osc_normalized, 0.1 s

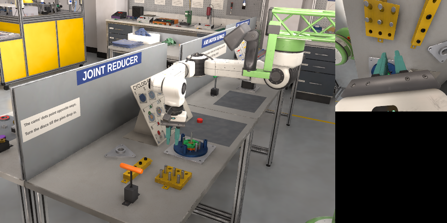R 697 252 972, 0 -1 -100, 98 19 0, 22. Base. Camera 363 1418 1570, 27 -89 -36, -95 -31 4

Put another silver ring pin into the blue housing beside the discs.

[0.000, 0.123, -0.025, 0.009, 0.005, 0.051, 0.52, 0.000, 0.000, 0.000]
